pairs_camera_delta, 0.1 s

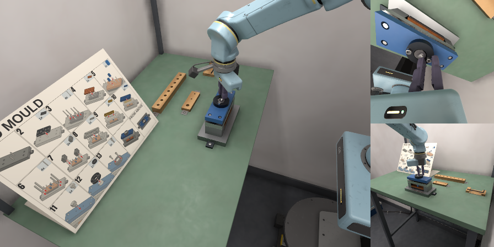R 119 -103 716, 6 70 72, -33 -66 67, 14. Camera 570, -6 -70 -71

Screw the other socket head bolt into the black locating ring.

position x=-2 y=+2 z=-1 rotation rx=-1.8 ry=-19.4 rz=-19.9
